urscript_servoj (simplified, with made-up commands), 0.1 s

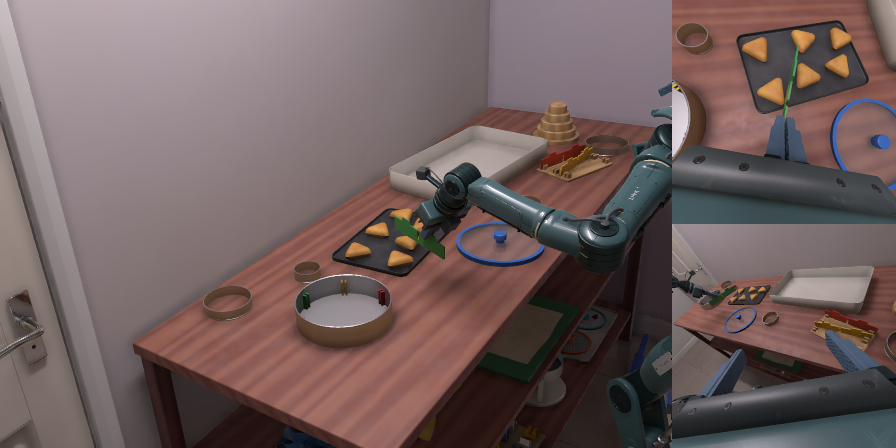R joints 51 59 -31 120 -75 59 -14, 444 -132 269, 32 83 -45, 91 -40 -9, 110. L joints 116 125 -104 101 -95 65 -14, 290 651 116, 58 11 -81, 18 -98 0, 2. Torso joints 395. Base. Camera -1022 1268 864, 86 -26 -44, -33 -94 -7
right: servoj([0.8897, 1.0361, -0.5474, 2.0918, -1.3141, 1.0360, -0.2447])
right: rq_move(0)
left: servoj([2.0247, 2.1886, -1.8108, 1.7709, -1.6559, 1.1357, -0.2475])
left: rq_move(251)
set_torso([0.395])
set_base([0.000, 0.000, 0.0000])

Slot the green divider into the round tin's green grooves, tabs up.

right: servoj([0.8886, 1.0359, -0.5479, 2.0921, -1.3150, 1.0349, -0.2453])
left: servoj([2.0256, 2.1922, -1.7765, 1.6302, -1.6598, 1.1409, -0.2829])
left: rq_move(248)
set_base([0.000, 0.000, 0.0001])
